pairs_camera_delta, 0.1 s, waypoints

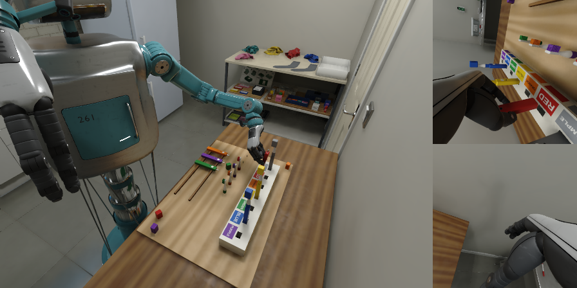R -192 13 268, -3 79 61, 58 51 -64, 96, tips 15 -12 123, 21 106 124, 4 106 125. L 190 65 900, 53 81 26, 46 -53 71, 6, tips 15 -32 124, 16 -63 125, 7 -44 63. Base. Camera 732, 3 -80 -61

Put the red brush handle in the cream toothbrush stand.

R: position x=+0 y=+0 z=+0 rotation rx=-0.1 ry=+0.0 rz=+0.0 | L: position x=+17 y=+20 z=+8 rotation rx=-3.5 ry=+3.7 rz=-5.8 grip=-6 thumb thumb_x=+2 thumb_y=-16 thumb_z=-5 index index_x=+3 index_y=+16 index_z=-6 middle middle_x=+0 middle_y=+0 middle_z=+0 | base forward=+0 left=+0 turn_left=+0.0
